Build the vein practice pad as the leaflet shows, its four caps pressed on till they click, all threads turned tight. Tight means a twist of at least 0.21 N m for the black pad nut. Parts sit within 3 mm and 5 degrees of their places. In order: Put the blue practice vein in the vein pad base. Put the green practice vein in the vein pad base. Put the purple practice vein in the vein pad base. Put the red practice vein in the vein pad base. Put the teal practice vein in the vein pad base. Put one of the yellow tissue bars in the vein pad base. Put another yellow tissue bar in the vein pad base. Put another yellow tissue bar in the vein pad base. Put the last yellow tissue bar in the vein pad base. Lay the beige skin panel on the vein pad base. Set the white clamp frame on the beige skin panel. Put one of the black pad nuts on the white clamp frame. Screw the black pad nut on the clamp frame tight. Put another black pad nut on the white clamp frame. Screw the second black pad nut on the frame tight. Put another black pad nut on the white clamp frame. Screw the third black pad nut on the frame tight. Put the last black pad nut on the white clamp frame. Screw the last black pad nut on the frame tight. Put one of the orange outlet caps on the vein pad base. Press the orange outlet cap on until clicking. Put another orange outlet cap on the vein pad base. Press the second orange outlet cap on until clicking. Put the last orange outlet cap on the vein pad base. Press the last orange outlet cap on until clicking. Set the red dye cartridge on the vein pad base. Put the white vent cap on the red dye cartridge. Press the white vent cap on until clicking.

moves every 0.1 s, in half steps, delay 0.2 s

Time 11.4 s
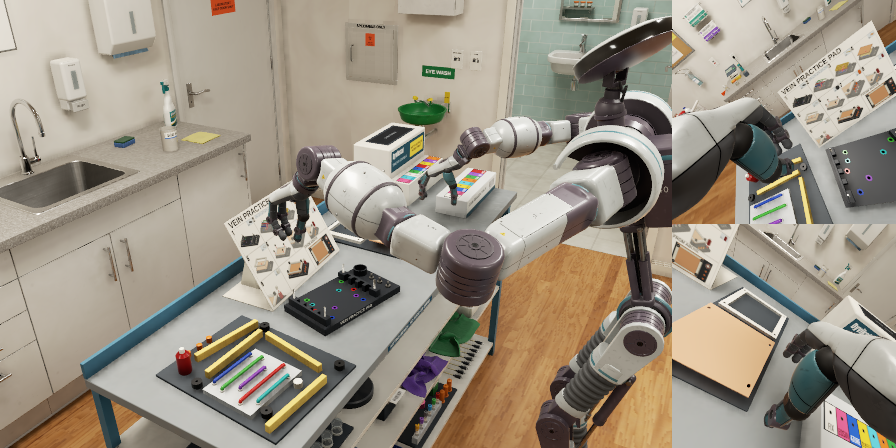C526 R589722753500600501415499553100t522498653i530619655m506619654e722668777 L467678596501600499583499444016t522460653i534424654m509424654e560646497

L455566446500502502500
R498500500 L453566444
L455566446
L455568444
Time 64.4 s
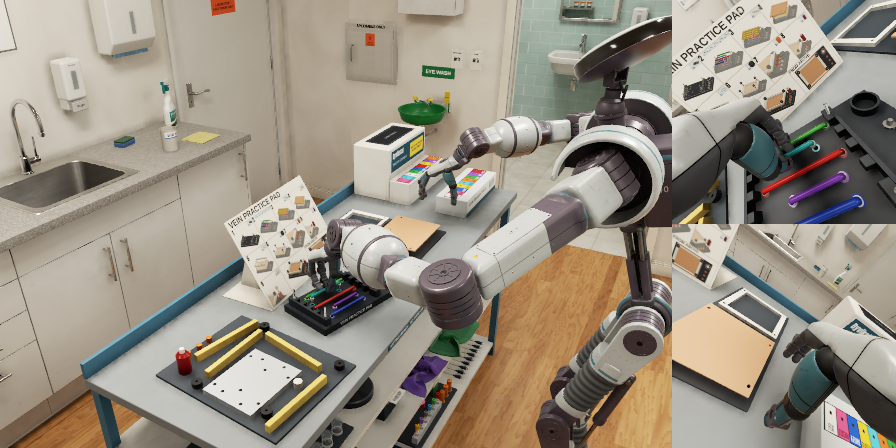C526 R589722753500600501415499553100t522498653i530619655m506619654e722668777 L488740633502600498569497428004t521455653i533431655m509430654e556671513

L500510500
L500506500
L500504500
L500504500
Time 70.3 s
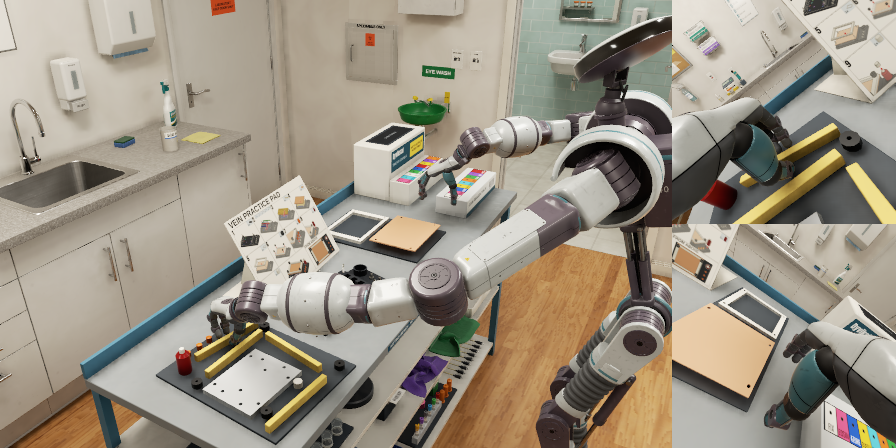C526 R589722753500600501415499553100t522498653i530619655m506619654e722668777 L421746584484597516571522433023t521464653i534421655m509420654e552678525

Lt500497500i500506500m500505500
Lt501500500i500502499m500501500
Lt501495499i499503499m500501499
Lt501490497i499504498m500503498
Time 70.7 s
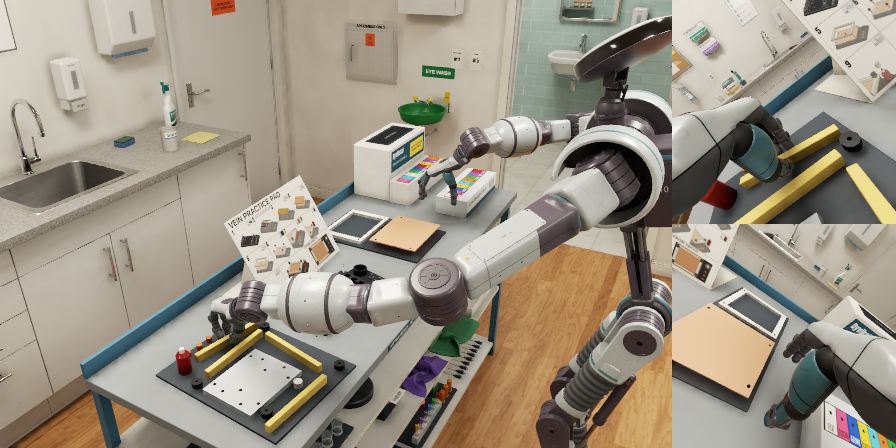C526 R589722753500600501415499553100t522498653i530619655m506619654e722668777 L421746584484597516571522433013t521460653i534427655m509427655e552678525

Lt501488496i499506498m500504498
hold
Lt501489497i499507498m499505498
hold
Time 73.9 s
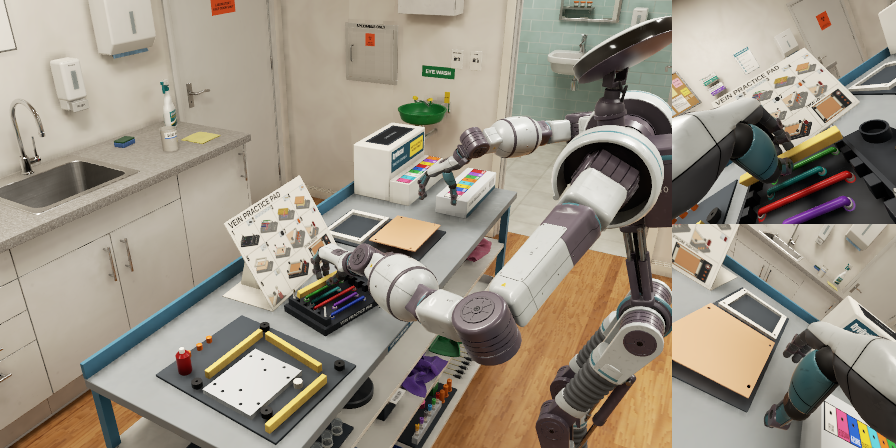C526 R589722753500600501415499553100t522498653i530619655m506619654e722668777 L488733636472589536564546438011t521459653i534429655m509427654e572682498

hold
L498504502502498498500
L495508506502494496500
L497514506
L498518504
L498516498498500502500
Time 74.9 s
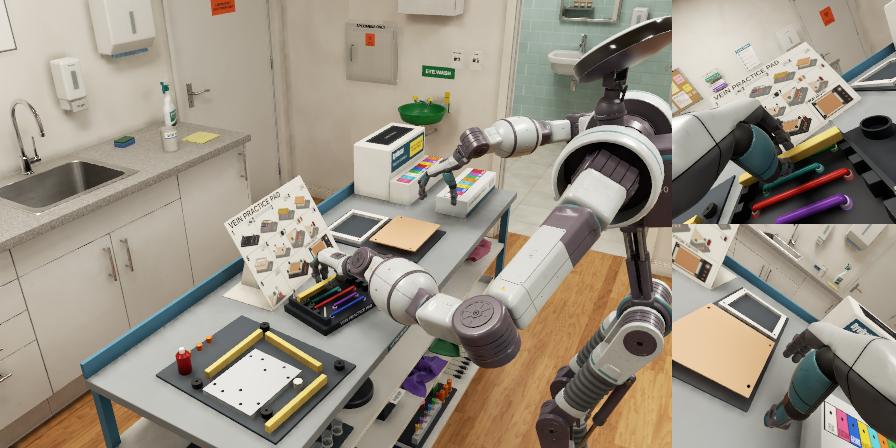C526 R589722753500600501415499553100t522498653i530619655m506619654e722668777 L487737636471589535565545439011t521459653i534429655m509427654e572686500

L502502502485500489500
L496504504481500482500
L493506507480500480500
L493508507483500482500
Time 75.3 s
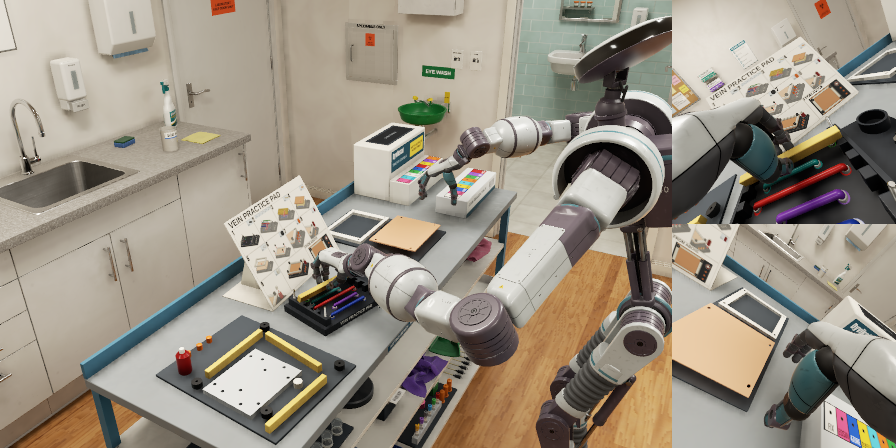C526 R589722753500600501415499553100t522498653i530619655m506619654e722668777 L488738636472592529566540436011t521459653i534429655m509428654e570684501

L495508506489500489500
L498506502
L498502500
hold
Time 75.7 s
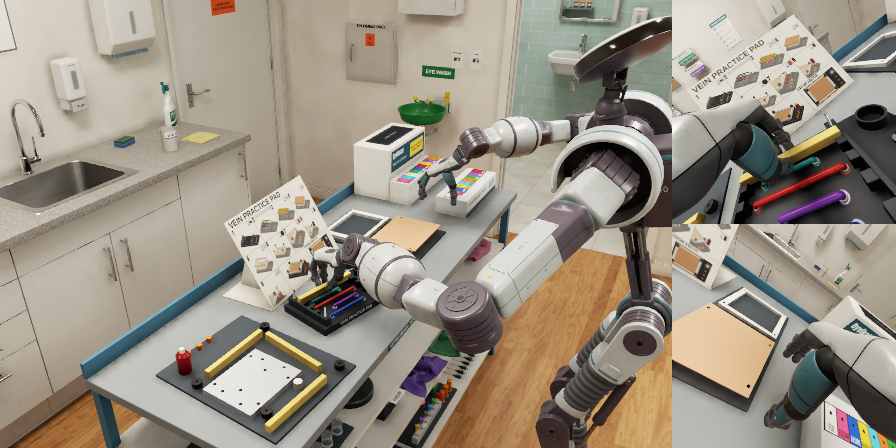C526 R589722753500600501415499553100t522498653i530619655m506619654e722668777 L487740637483597518570525433011t521459653i534429655m509427654e565681506

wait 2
L500500500t501494498i499503499m500502499
Lt500499500i500500501m500501500
Lt500501500i500499500m500499500
hold
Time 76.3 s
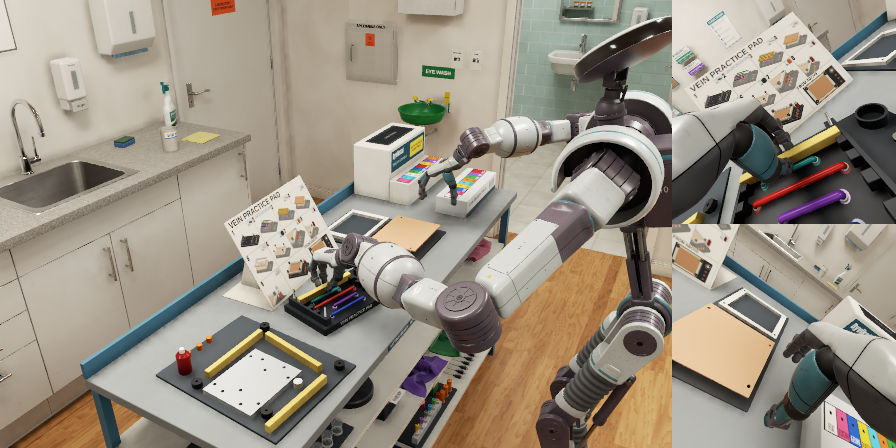C526 R589722753500600501415499553100t522498653i530619655m506619654e722668777 L487740637483597518570524433011t521459653i534429655m509427654e564682507

Lt500501499i500499499m500499499
Lt500501500i500498500m500498500
Lt500504500i500496500m500496500
Lt500503500i500495500
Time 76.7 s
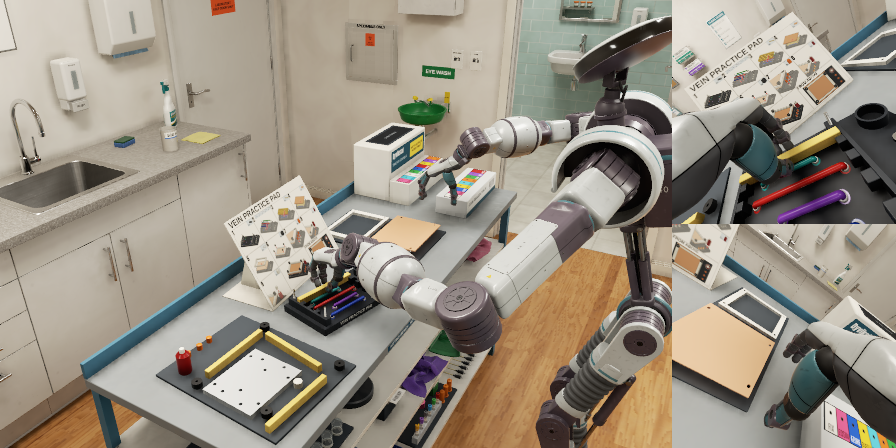C526 R589722753500600501415499553100t522498653i530619655m506619654e722668777 L487740637483597518570524433014t521461653i534427655m509426654e564682507

Lt501501500i500495500m500497500
hold
L500490500t501501500i499497500m500497500
L500474500
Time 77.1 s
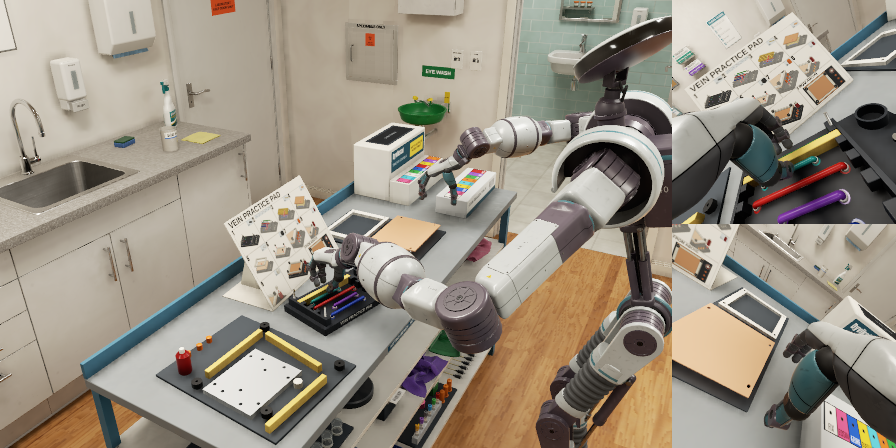C526 R589722753500600501415499553100t522498653i530619655m506619654e722668777 L487740637483597518570524433022t521464653i534422655m509422654e564682507

L495452493500498500500
L485436485i500499500e491462489
L469436465498496498500
L447448441498494498500
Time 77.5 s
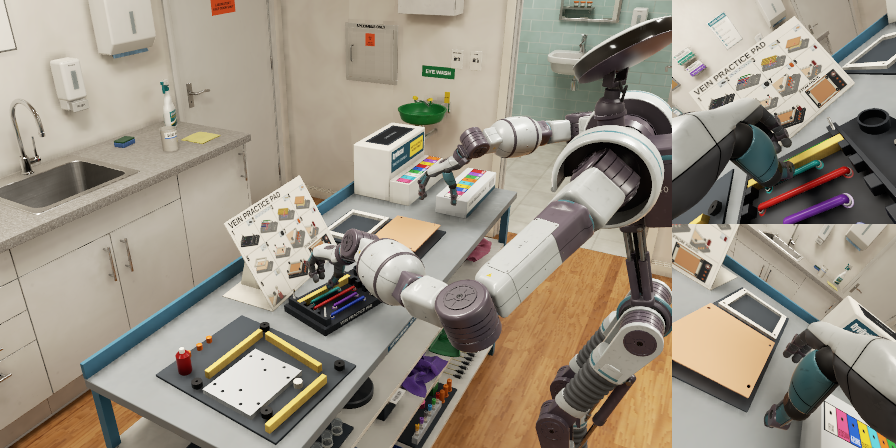C526 R589722753500600501415499553100t522498653i530619655m506619654e722668777 L487736637483597518570525433025t522465653i533419655m509419654e564680506

L433470422498494498500
L423482413500494500500
L422492411
L422498411500494500500
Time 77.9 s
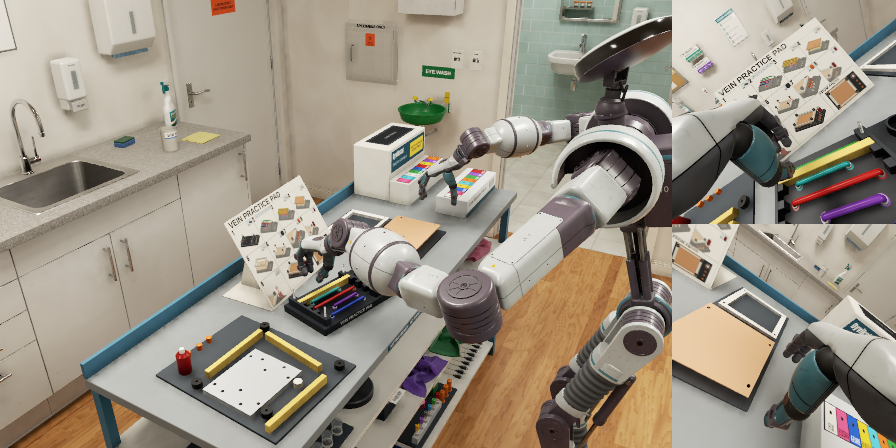C526 R589722753500600501415499553100t522498653i530619655m506619654e722668777 L480726628483597516572523435026t522465653i533419655m509419654e564671502

L421500413500494500500
L421500413498494500500
L422500411498494502500e499482494
L422500411500494502500
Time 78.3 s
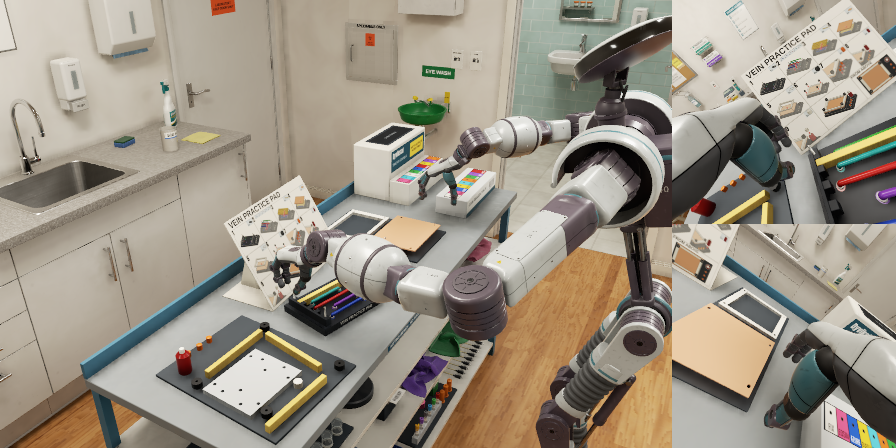C526 R589722753500600501415499553100t522498653i530619655m506619654e722668777 L462724609483597516575523438026t522465653i533419655m509419654e565666498

L424502411500494500500
L423502413498494500500
L425512413498494500500
L427528417498494500500
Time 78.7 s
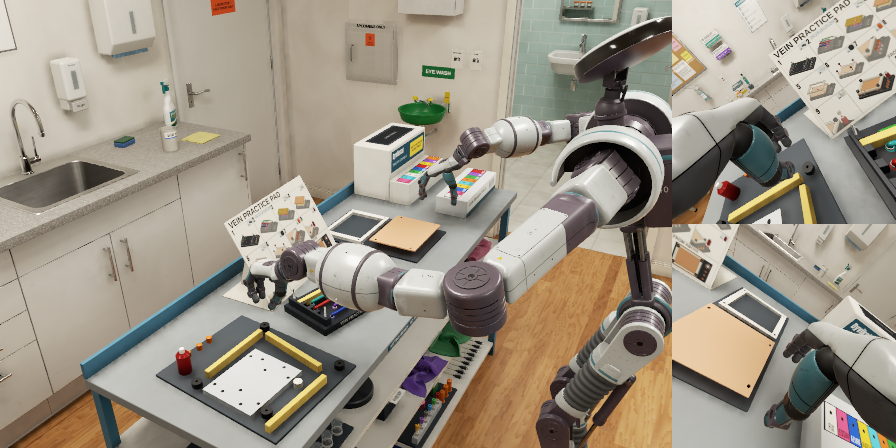C526 R589722753500600501415499553100t522498653i530619655m506619654e722668777 L446724591483597515577523440026t522465653i533419655m509419654e564664497

L438546428498494500500
L454562450498494502500
L474566472498494502500
L489558489e497518516
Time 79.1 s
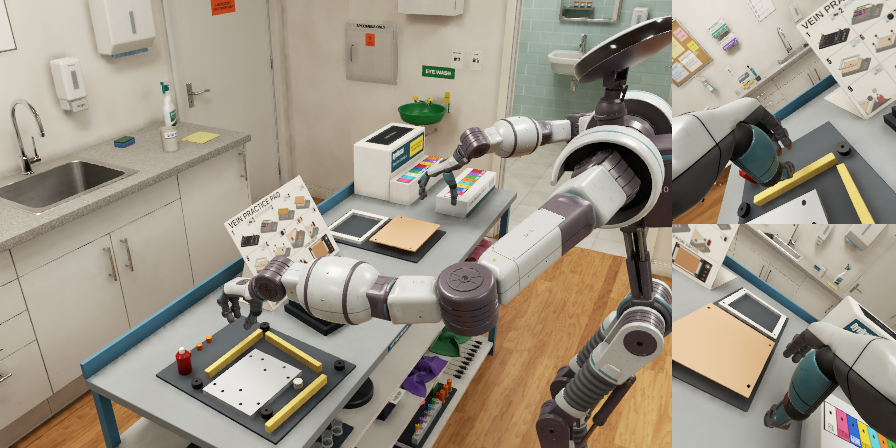C526 R589722753500600501415499553100t522498653i530619655m506619654e722668777 L432729574483598514579522443026t522465653i533419655m509419654e562668502

L498538498
L500518500
L502508500
hold
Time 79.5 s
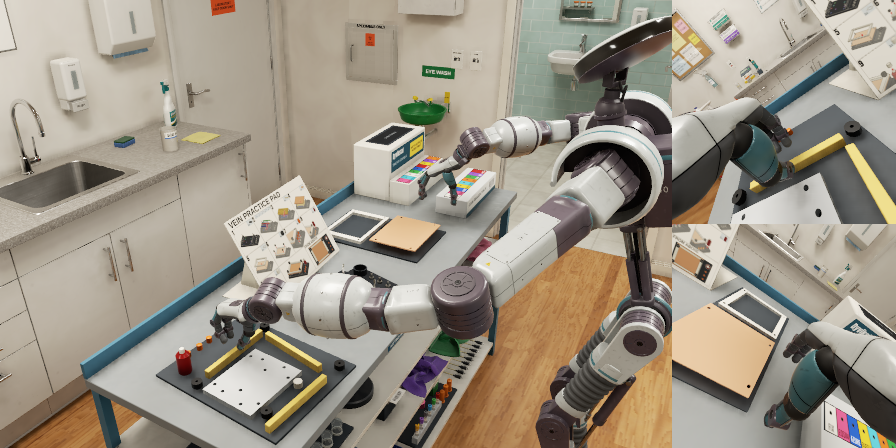C526 R589722753500600501415499553100t522498653i530619655m506619654e722668777 L428740570482598513580522445026t522465653i533419655m509419654e560672506

hold
hold
L500510500
L500520500
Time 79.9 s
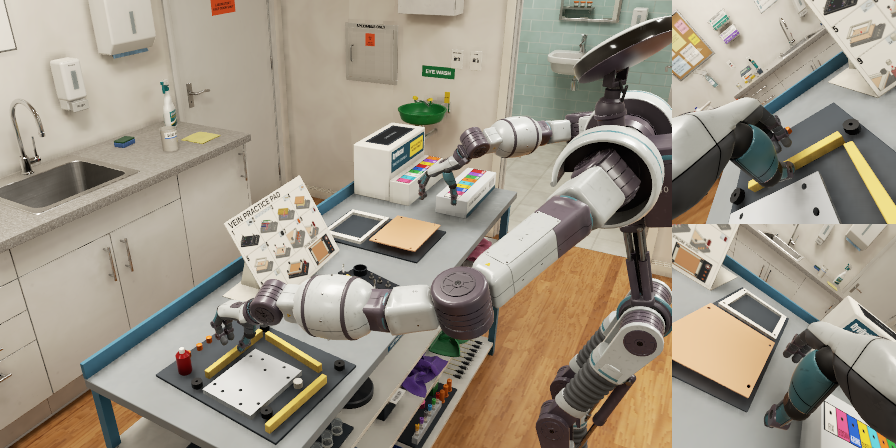C526 R589722753500600501415499553100t522498653i530619655m506619654e722668777 L428741570482598512580522445026t522465653i533419655m509419654e561672506

L502524502
L500518500
L500516500
L500516500
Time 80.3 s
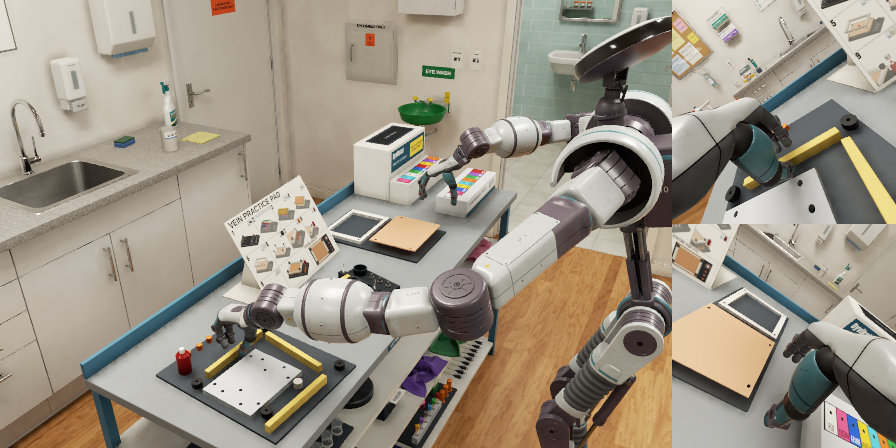C526 R589722753500600501415499553100t522498653i530619655m506619654e722668777 L428744570482598512580522445026t522465653i533419655m509419654e561674507

hold
L500504500
Lt500501501
Lt500498501i500504500m500502501
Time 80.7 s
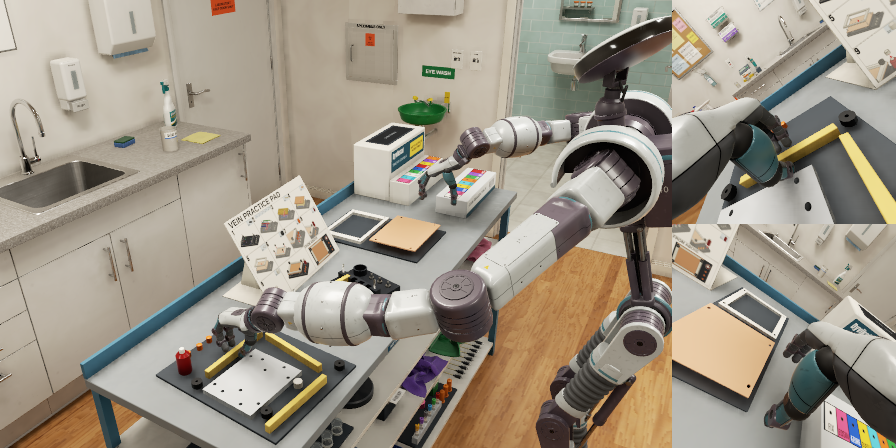C526 R589722753500600501415499553100t522498653i530619655m506619654e722668777 L428747570482598512580522445025t522464653i533419655m509419654e560675508

Lt500497501i500505500m500504501
Lt500495500i500506500m500505500
Lt500494500i500506500m500506500
Lt500494500i500506500m500506500
Lt500498500i500504500m500505500
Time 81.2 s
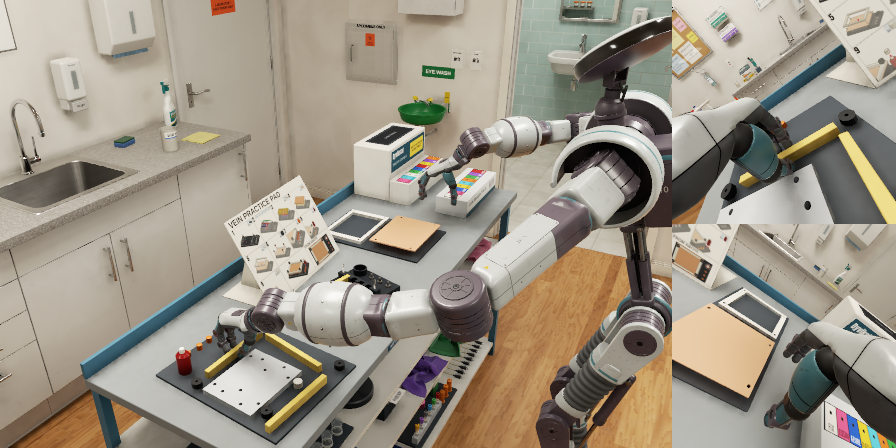C526 R589722753500600501415499553100t522498653i530619655m506619654e722668777 L428747570482598512580522445018t522461654i533423655m509423655e561675508

Lt500496499i500502499m500501499
Lt500491497i499503498m500502498
Lt501487496i499505498m500504498
Li499506498m500505498
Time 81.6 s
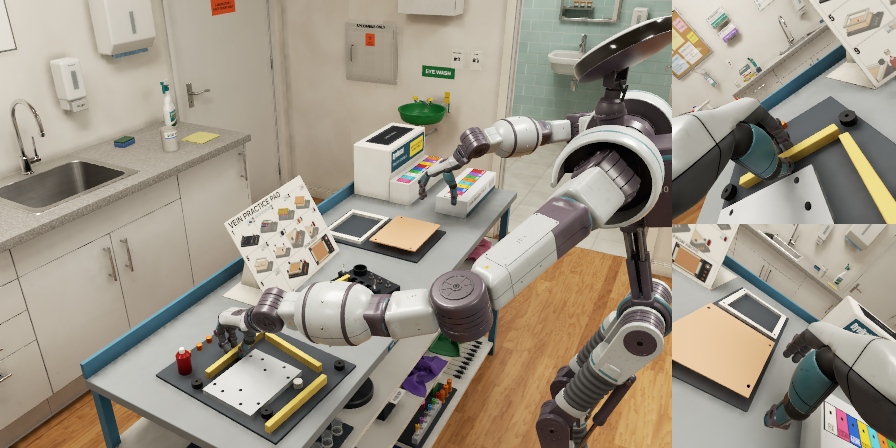C526 R589722753500600501415499553100t522498653i530619655m506619654e722668777 L428747570482598512580522445012t522459654i534427655m509426655e561675508

Lt501488496i499507498m500506497
hold
Lm499506498
Lm499505498
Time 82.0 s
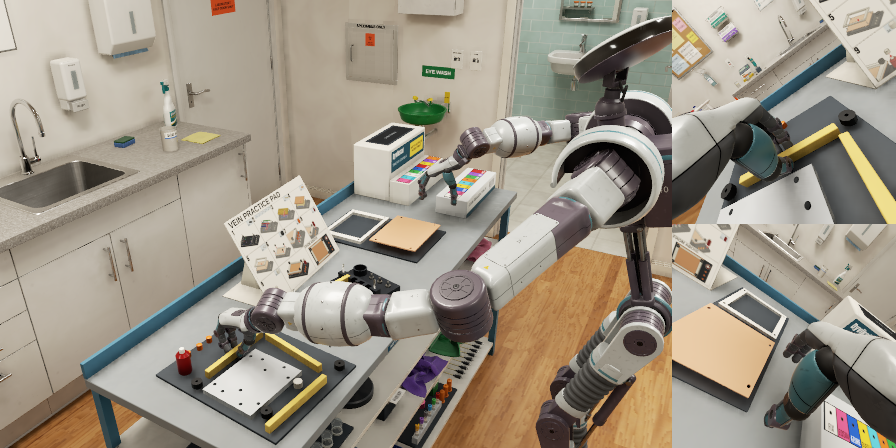C526 R589722753500600501415499553100t522498653i530619655m506619654e722668777 L428747570482598512580522445011t522458653i534427655m509426654e561675508

hold
L500496500
L500484500
L500468502
L506448505502502502500
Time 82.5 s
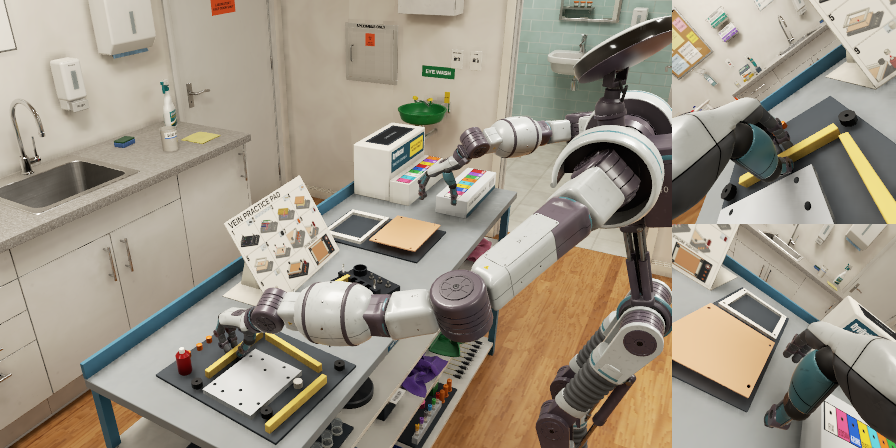C526 R589722753500600501415499553100t522498653i530619655m506619654e722668777 L428747570482598512580522445011t522458653i534427655m509427654e561675508

L515438513504504502500
L536436529506504505500
L558448551508506505500
L575466565508506505500e526466454
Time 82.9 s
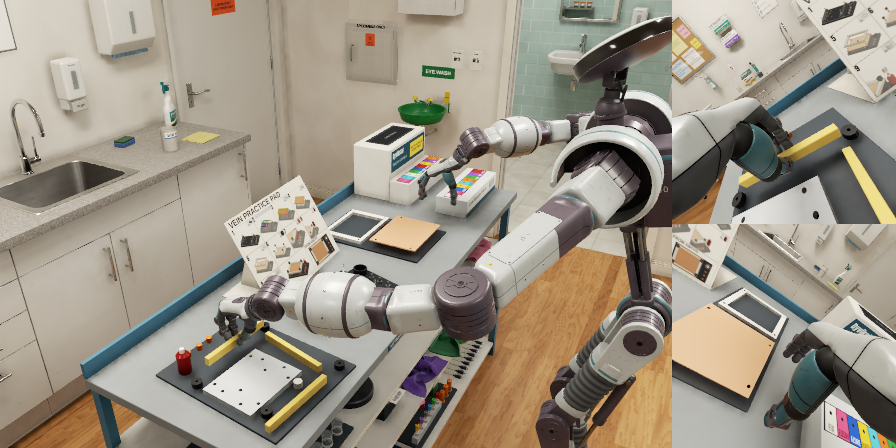C526 R589722753500600501415499553100t522498653i530619655m506619654e722668777 L430736572481597514579524444011t522458653i534427655m509427654e562671504

L580480573508508505500e523472462
L582492575508508505500e521480470
L584502576508508503500
L584500576508506505500
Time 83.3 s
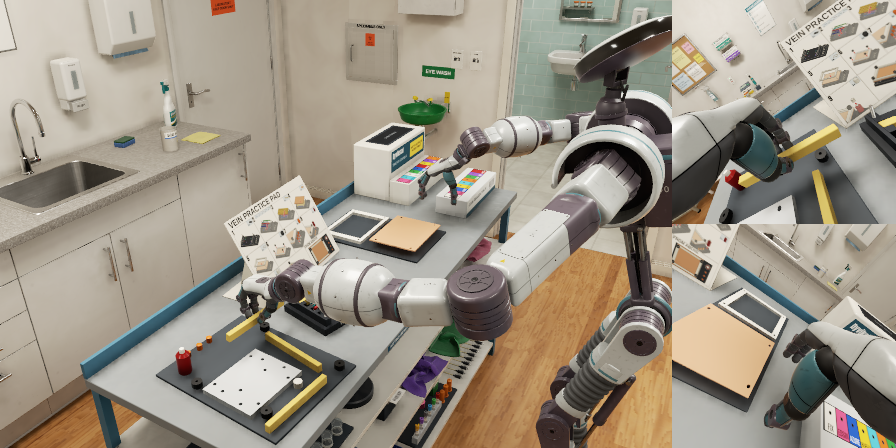C526 R589722753500600501415499553100t522498653i530619655m506619654e722668777 L444729585477595519576530442011t522458653i534427655m509427654e566665496

L586502576508506505500
L586502576508508505500
L584500576508508503500
L584500578508508503500
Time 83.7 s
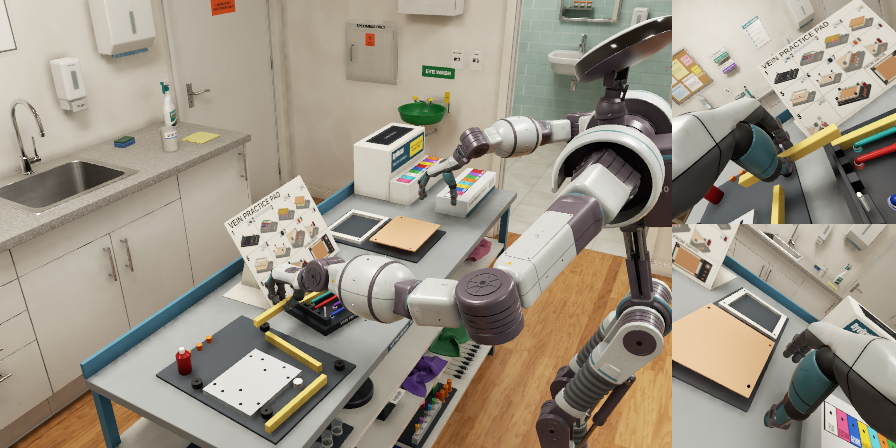C526 R589722753500600501415499553100t522498653i530619655m506619654e722668777 L461730601475594525572535441011t522458653i534427655m509427654e570665491

L584502576508506505500
L582502573506506505500
L580502571506506505500e511540507
L571502564508506505500
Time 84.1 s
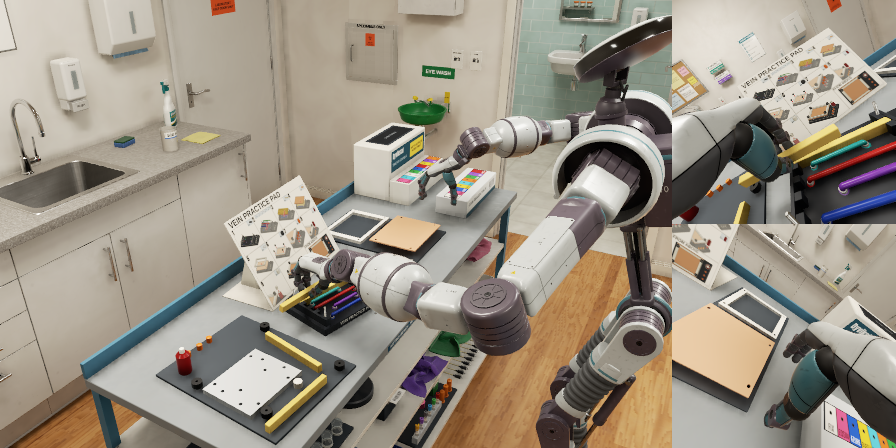C526 R589722753500600501415499553100t522498653i530619655m506619654e722668777 L476730614474592530569539439011t522458653i534427655m509427654e573670490

L561508556508508505500
L541516538506506503500
L522522520
L509520507
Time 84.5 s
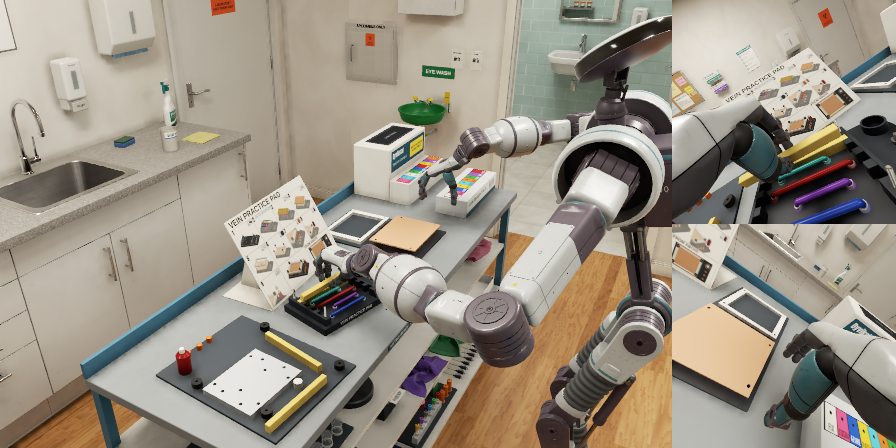C526 R589722753500600501415499553100t522498653i530619655m506619654e722668777 L492731629472589535564545438011t522458653i534427655m509427654e576679492

hold
hold
L500500500
hold
hold
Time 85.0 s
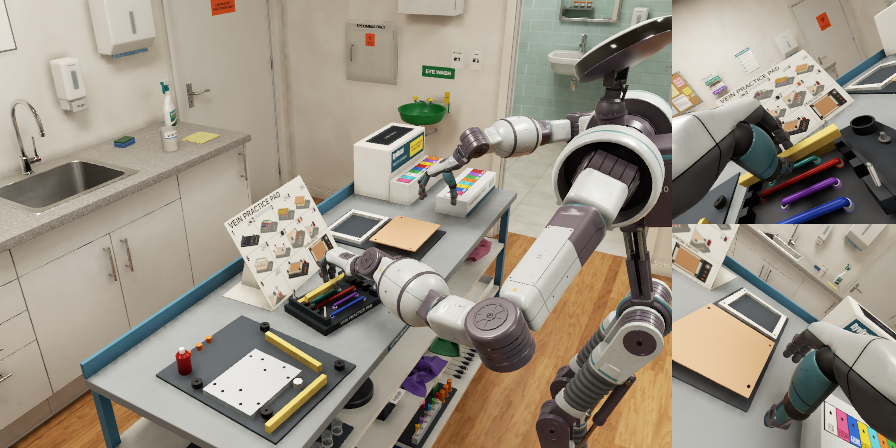C526 R589722753500600501415499553100t522498653i530619655m506619654e722668777 L494734630472589536564546438011t522458653i534427655m509427654e577683493

L498512500502502500500
L498522502504502500500
L498522502
L498510500
L496502498498500504500
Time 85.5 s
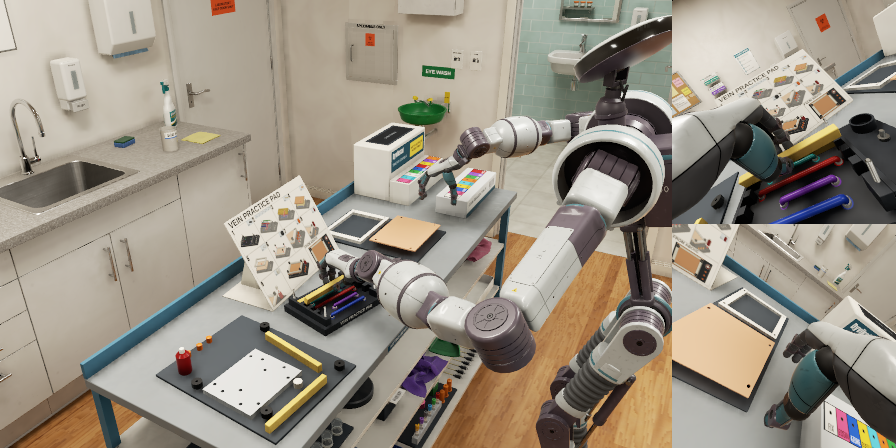C526 R589722753500600501415499553100t522498653i530619655m506619654e722668777 L493735631472589537563546438011t522458653i534427655m509427654e578684493

L498504498495500506500
L500506500495500506500
L502506500496500504500
L502504500490500497500
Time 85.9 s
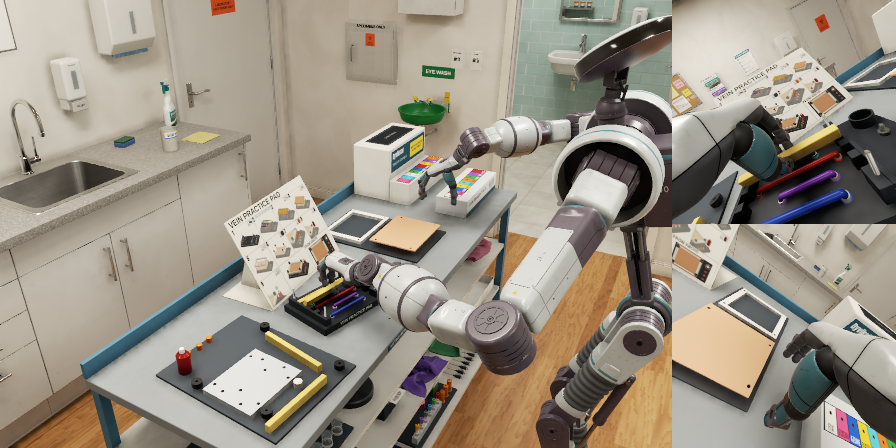C526 R589722753500600501415499553100t522498653i530619655m506619654e722668777 L493738630470588537562547437011t522458653i534427655m509427654e578685494

L502502502485500489500
L497502506479500482500
L493506507480500480500
L493506505483500484500
